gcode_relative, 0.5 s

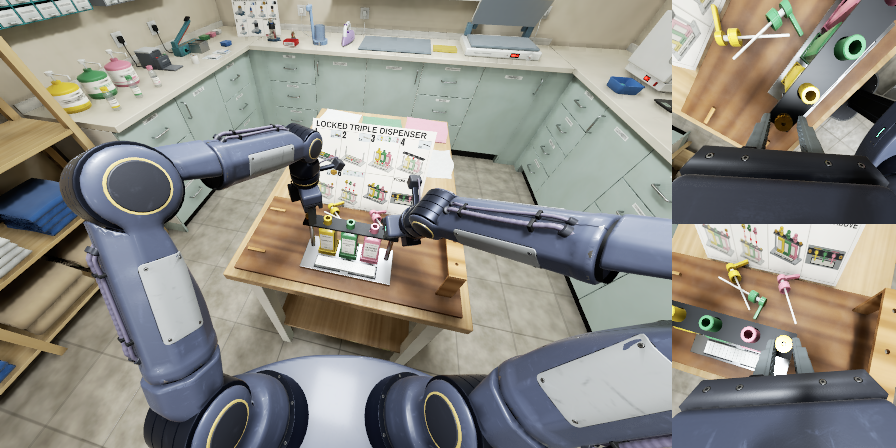R 446 -152 173, 51 7 -86, 13 -99 -1, 23. L 504 79 171, 0 0 -100, -94 -35 0, 38. Base. Camera 50 0 673, 64 1 -77, 1 -100 0

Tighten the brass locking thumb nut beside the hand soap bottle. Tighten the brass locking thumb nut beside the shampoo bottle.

T1 G91 G1 X0.9 Y-0.9 Z-0.7 A-0.5 B2.1 C-0.2 S34.0
